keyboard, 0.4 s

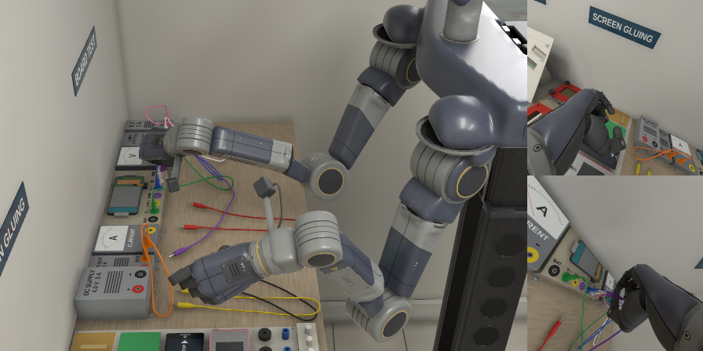R -224 863 1360, 11 77 63, -97 -7 25, 0, tips 17 36 106, 19 56 108, 7 45 63, -10 43 56, -22 42 51. L -114 756 870, -52 59 62, 76 0 65, 14, tips 17 -27 106, 17 -68 108, 6 -44 74, -10 -40 66, -21 -39 60. Base. Camera 999, 0 55 84, 100 -1 0

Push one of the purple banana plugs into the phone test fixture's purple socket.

R> a22 f22 w31 i16 q17
